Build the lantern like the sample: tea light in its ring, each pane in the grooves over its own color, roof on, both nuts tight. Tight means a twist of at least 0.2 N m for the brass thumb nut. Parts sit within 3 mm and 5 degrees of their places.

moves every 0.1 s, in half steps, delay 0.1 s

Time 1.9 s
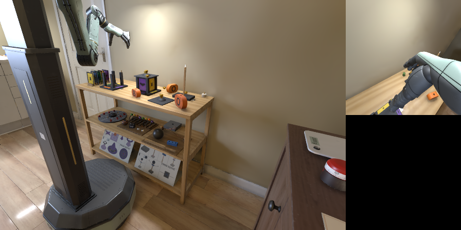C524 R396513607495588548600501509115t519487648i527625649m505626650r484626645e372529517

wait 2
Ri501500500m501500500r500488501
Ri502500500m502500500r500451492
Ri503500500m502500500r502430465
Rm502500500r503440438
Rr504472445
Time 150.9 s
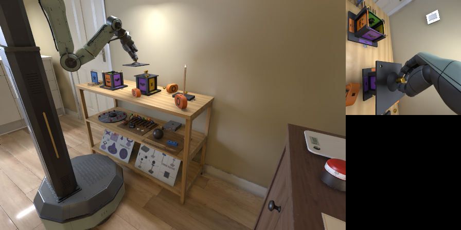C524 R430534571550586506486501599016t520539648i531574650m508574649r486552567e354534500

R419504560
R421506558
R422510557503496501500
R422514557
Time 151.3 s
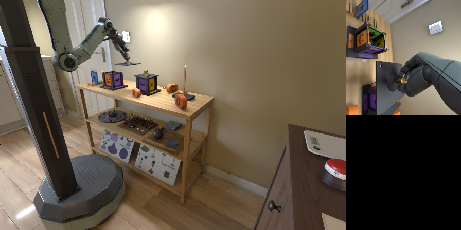C524 R412535584550587507485501599016t520539648i531574650m508574649r486552567e351534496

R421516558
R421518558501496502500
R420520561
R417522563
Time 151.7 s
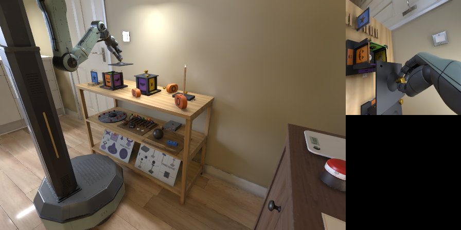C524 R395539596550586508483501598016t520539648i531574650m508574649r486552567e351534496

R419524560501496502500
R427530553
R446536541t501523492i498488496
R466538525
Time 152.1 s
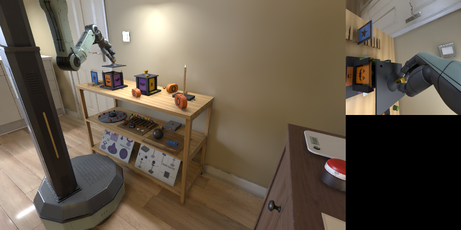C524 R377544609549587509481501598016t520539648i531574650m508574649r486552567e353534501

R484528512501498502500
hold
hold
hold
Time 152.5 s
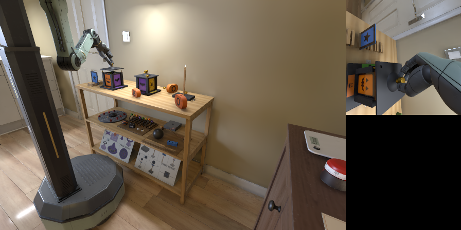C524 R372550613549587509480501598016t519539648i531573650m508574649r486552567e352534501

R500500500
R500502500501498502500
R501504497503496505500
R501506497504496507500
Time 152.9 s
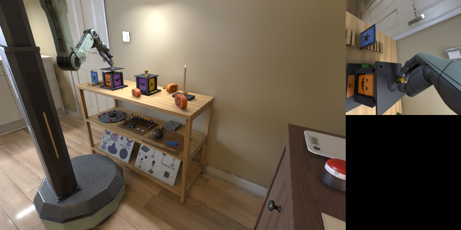C524 R372551613548587510480500598016t519539648i531573649m508574649r486552567e352534501

R502508499
R502510499
R500510500
R499510498
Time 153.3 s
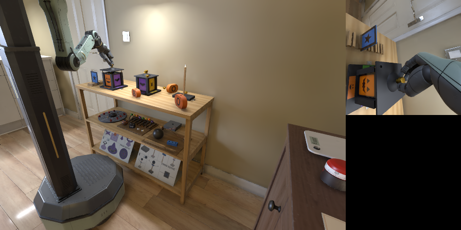C524 R372552613545588512478498598016t519539648i531573649m508574649r486552567e352534499

R499508498
R500508500
R500508500
R500510500
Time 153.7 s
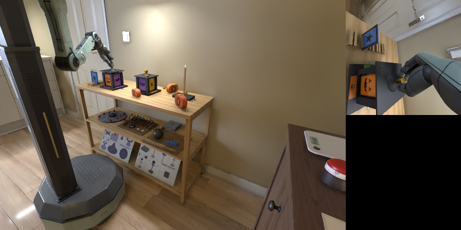C524 R372555613545588512478498598016t519539648i531573649m508574649r486552567e352534498

R500508500
R500508500
R500508500
R500506500
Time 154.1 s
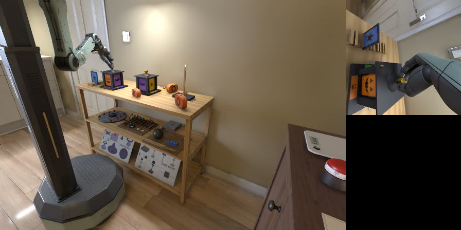C524 R372557613545588512478498598016t519539648i531573649m508574649r486552567e352534497

hold
hold
Rt501516495i498492497m500492496
Rt500505499i499498499m500497499
R500500500t500499500i500501500m500501500
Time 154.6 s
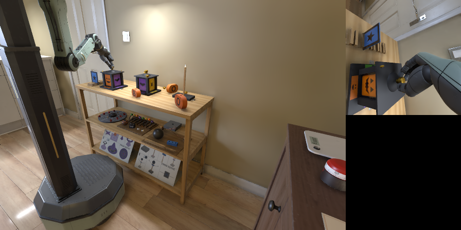C524 R372557613545588512478498598017t519538648i531574649m508575649r486552567e352534497

R500496500
R500480500t500499500i500501500
R502460499i500501500m500501500
R504434500500510500500t500497500i500503500m500503500
R508414502500520500500t500494500i500506500m500506500r500498504
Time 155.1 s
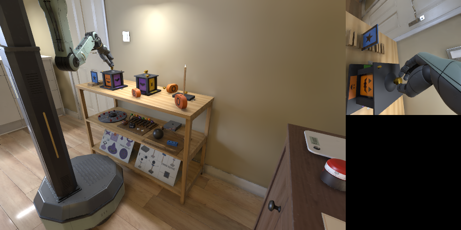C524 R372553613545588512478498598020t519536648i531575649m508576650r486552567e352534498

R515404502500526500500i500506500r500499506
R526402501498530501500t501496500m500504500r500499506
R544408500498532501500r500499507
R562418498500532500500
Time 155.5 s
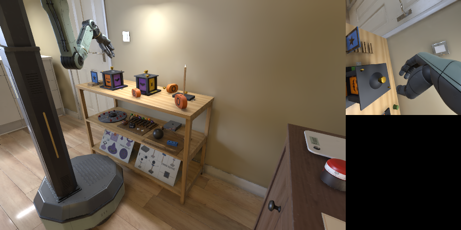C524 R376533613546588504496497600032t519531648i531582650m508582650r486551573e353533512

R581436496500530500500r501498505
R595458495499530498500i499501500
R602484496499530498500
R605502496499530498500
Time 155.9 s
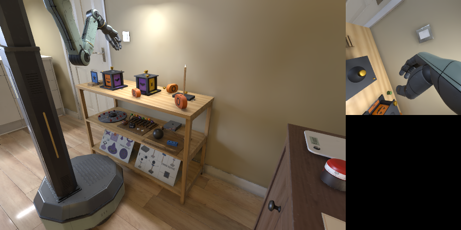C524 R393519612546589494519497598033t520530648i531582650m508583650r487548579e357530527

R605518496499532498500
R602528496500530500500
R599536495502530503500
R601542494503530505500
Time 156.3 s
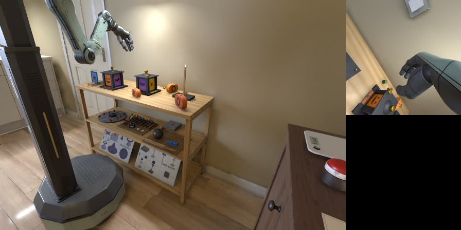C524 R415522610543589483540498591034t520530648i530583650m508583650r487548579e363528531

R599546495507530508500
R596548494509530511500
R595550492512530512500
R595552492511528510500
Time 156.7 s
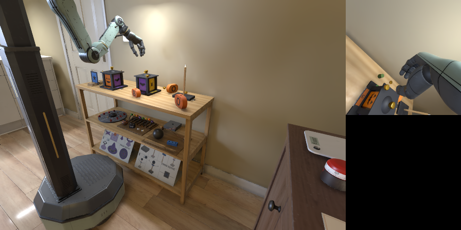C524 R436532609531592478561499580034t520530648i530583650m508583650r487548579e370527533

R594556493511528510500
R591560493513530511500
R589562494515530510500
R586566493514530508500
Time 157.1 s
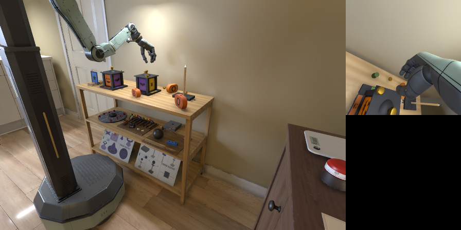C524 R456544607517596480577500564034t520530648i530583650m508583650r487548579e379524534

R582570493513530506500
R575574493515530505500
R568580493517530506500
R561586494516528504500
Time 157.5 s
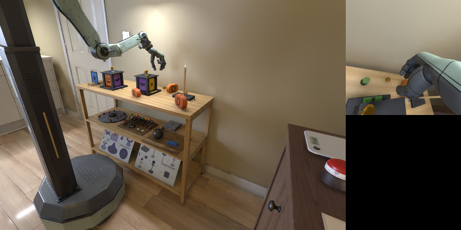C524 R473559606507599486589500545034t520530648i530583650m508583650r487548579e387521536

R550586494514528504500
R535584496514526504500
R519570496513520502500
R506552499509514499500
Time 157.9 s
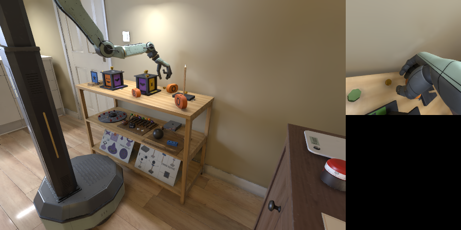C524 R484577605500600496597501525034t520530648i530583650m508583650r487548579e393518537

R500528500506508499500
hold
hold
R500500500
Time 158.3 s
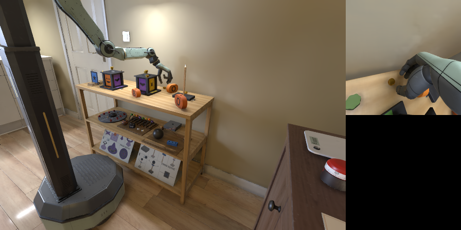C524 R485584605500600500598500518034t520530648i530583650m508583650r487548579e394517537

R501502502
R499514510
R496528521
R497538523
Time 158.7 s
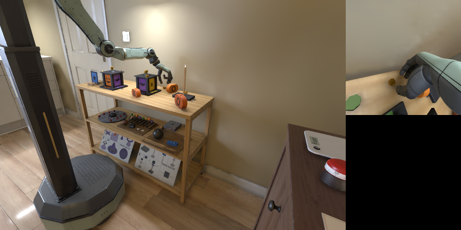C524 R485585606500600500598500519034t520530648i530583650m508583650r487548579e394517538

R497542518
R499538510
R498530501
R500514500
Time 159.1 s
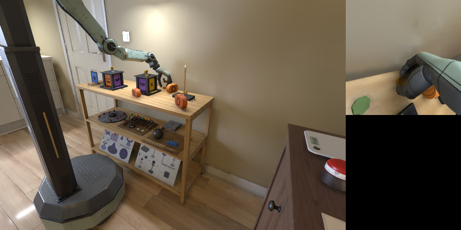C524 R484594610500600500598500519034t520530648i530583650m508583650r487548579e396513542

hold
R500500500
hold
Rt500501500m500499500
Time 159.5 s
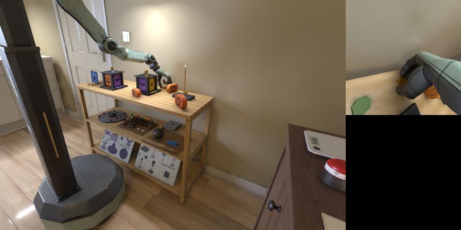C524 R484596610500600500598500519034t520530648i530583650m508583650r487548579e397513542

Rt500504500i500496500m500495500
hold
Rm500495500
Rt500503500i500496500m500495500
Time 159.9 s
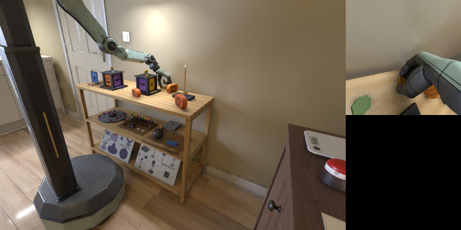C524 R484596610500600500598500519027t520533648i530579650m508578650r487548579e397513542

Rm500495500
Rt500503500i500496500m500495500
Rt500503500i500496500m501500500
Rt500498500i500496500
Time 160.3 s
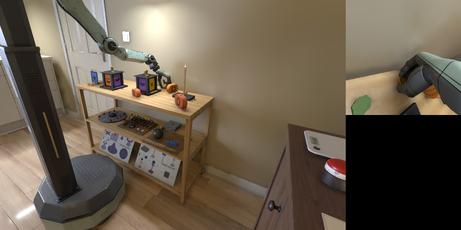C524 R484596610500600500598500519021t520535649i530575650m508574650r487548579e397513542

Ri500496500
Rt500505499i500499500m499496499
Rt501516496i499495498m499492497r500501497
Rt501516496m499492497r500500496
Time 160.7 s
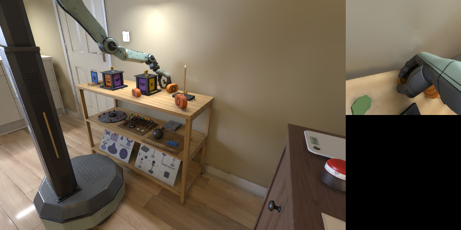C524 R484596610500600500598500519019t520535648i531573650m508574650r487548579e397513542

Rt500511497
Rt500512497i499494498m500492497r500500497
Rt501515496i499492498m500491497r500500497
Rr500500497
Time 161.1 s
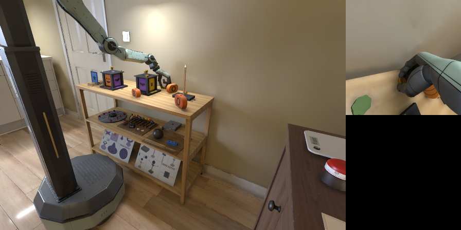C524 R484596610500600500598500519017t520537648i530573649m508573650r487549575e397513542

R500496500t501517495r500500497
R499480498501498497500i499492497m499491496r500501497
R499460498504498495500
R497446499509494488500t501517495m499490496r500501497
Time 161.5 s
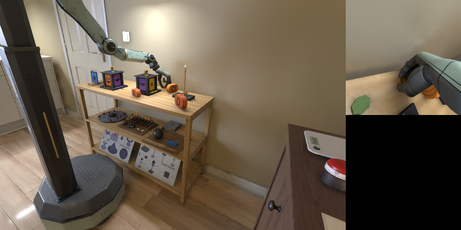C524 R484593610501600501598499519016t520537648i531572649m508572650r487549571e396514541

R496440498514488480500t501519494i498492497
R495432496518486475500t501522493i498491497m500489495r499501498
R494422494520484474500t501523492i498490496r499502499
R492410495517482474500
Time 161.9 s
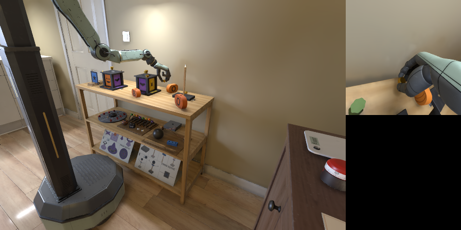C524 R484579610516598513595481526015t520538648i530572649m508572650r486550568e387522532

R486402496514482476500m499488495r500501499
R468402498508480482500
R451410499503478489500
R433420500499478494500
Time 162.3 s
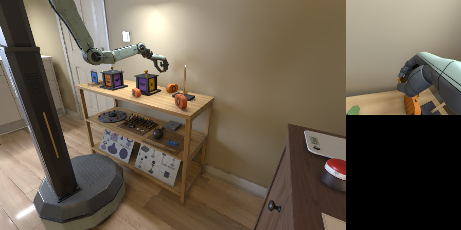C524 R480558609528593524586464537015t520538648i531572649m508572650r486552567e378528523

R417432500496478498500
R408446501497478499500
R403454501497478499500
R400462499497478499500
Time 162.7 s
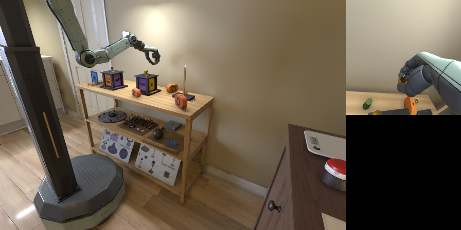C524 R461544609527593527577463551015t520538648i531572649m508572650r486552567e370531517

R398468500499478498500
R395474499499478498500
R393478500498478501500
R393482500498478501500
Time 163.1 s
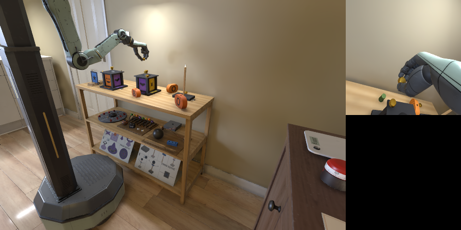C524 R438537609524592530567462563015t520538648i531572649m508572650r486552567e361533510

R393484500498478501500
R393488500498476501500
R392492501499476503500
R392496501501478502500
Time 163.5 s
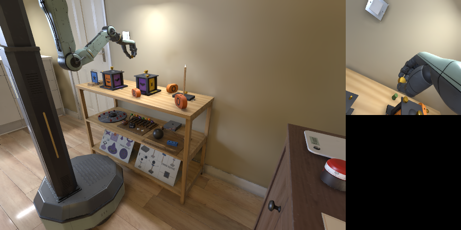C524 R415533609520593532556462574015t520538648i531572649m508572650r486552567e354534502

R392500499501478502500
R392504499499476503500
R392506501500476504500t500522493
R392512501500476504500
